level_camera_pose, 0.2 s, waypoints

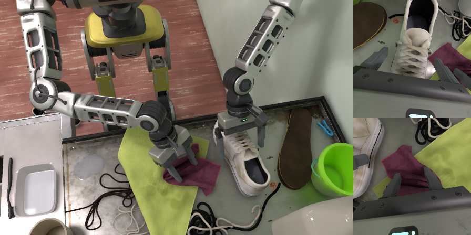R 56 821 254, 45 81 -39, -66 0 -75, 56. L 215 797 310, 18 82 -55, -95 0 -31, 110. Camera 1741, 3 89 45, 100 -4 0
R514705313545581461434500425056 L554699327518582445405500469110

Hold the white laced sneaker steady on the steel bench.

hold
